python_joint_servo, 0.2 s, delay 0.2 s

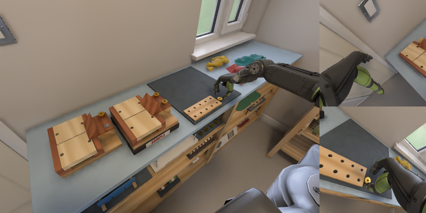R joints 81 87 -90 79 99 -42 -13, 474 -579 60, 4 0 -100, 100 2 4, 35, tips 15 22 124, 24 72 125, 6 72 126, -10 40 66, -21 39 59. L joints 109 65 -72 102 83 -92 35, 479 329 318, 0 0 -100, -100 0 0, 96, tips 15 12 123, 21 -106 124, 4 -106 125, -13 -107 122, -28 -104 102. Torso joints 345. Base. Camera 95 -39 518, 65 -33 -69, -45 -89 0
right.servo_j([1.414, 1.516, -1.571, 1.379, 1.735, -0.735, -0.227])
right.gripper.move(0.035)
right.move_thumb(0.015, 0.022, 0.124)
right.move_index(0.024, 0.072, 0.125)
right.move_middle(0.006, 0.072, 0.126)
right.move_ring(-0.010, 0.040, 0.066)
right.move_little(-0.021, 0.039, 0.059)
left.servo_j([1.895, 1.140, -1.264, 1.781, 1.450, -1.610, 0.619])
left.gripper.move(0.096)
left.move_thumb(0.015, 0.012, 0.123)
left.move_index(0.021, -0.106, 0.124)
left.move_middle(0.004, -0.106, 0.125)
left.move_ring(-0.013, -0.107, 0.122)
left.move_little(-0.028, -0.104, 0.102)
torso.move(0.345)
base.move(0.000, 0.000, 0.000)

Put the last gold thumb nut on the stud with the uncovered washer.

right.servo_j([1.383, 1.506, -1.583, 1.340, 1.783, -0.705, -0.291])
right.move_index(0.023, 0.071, 0.125)
right.move_middle(0.006, 0.073, 0.125)
left.move_thumb(0.015, 0.011, 0.123)
